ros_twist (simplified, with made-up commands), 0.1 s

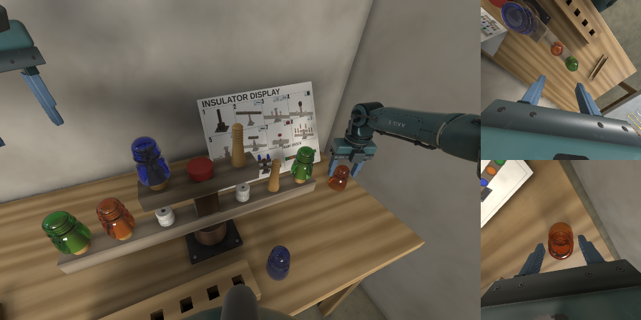R 610 -331 65, 1 0 -100, -2 -100 0, 65. L 369 300 383, 0 0 -100, -80 60 0, 59. Base. Head 0 40. Camera 114 0 534, 76 0 -64, 0 -100 0

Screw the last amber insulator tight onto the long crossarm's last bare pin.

right_twist: {linear: {x: 0.000, y: 0.000, z: 0.000}, angular: {x: 0.00, y: 0.00, z: 0.00}}
right_gripper: {position: 0.065}
left_twist: {linear: {x: 0.000, y: 0.000, z: 0.000}, angular: {x: 0.00, y: 0.00, z: 0.00}}
left_gripper: {position: 0.059}
cmd_vel: {linear: {x: 0.000, y: 0.000}, angular: {z: 0.00}}
head: {pan: 0.00, tilt: 0.00}
